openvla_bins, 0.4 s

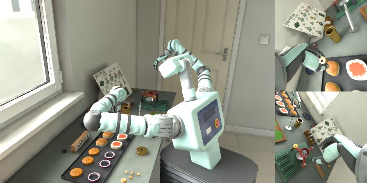R 167 -165 1664, 0 93 36, -100 3 -8, 40, tips 13 13 105, 18 65 105, 3 66 105. L -127 143 1375, -1 93 36, 33 34 -88, 21, tips 13 -21 104, 18 -55 105, 3 -55 105. Base. Camera 1531, 1 -93 -36

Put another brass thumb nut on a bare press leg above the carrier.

128 128 128 128 128 128 127 128 128 128 128 128 128 128 128 128 192 106 157 128 139 133 19 128 128 128 128 128 128 128 128 128 128 128 128
